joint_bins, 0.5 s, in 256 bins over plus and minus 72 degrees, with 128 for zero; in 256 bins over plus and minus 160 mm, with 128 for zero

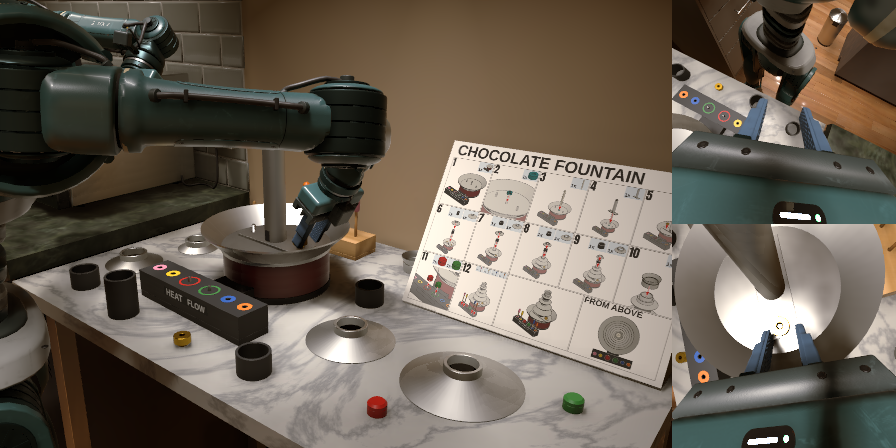R joints 85 25 -104 78 -62 54 -60, 502 -14 108, -10 53 -84, 98 18 0, 32. L joints 113 67 -109 124 -36 91 -95, 239 195 288, -61 -36 -71, -51 86 0, 46. Torso joints 505. Base. Camera -63 -882 487, 55 77 -32, 81 -58 1

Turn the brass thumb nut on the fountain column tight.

129 129 127 135 125 124 134 75 128 128 128 129 128 128 129 106 128 128 128 128
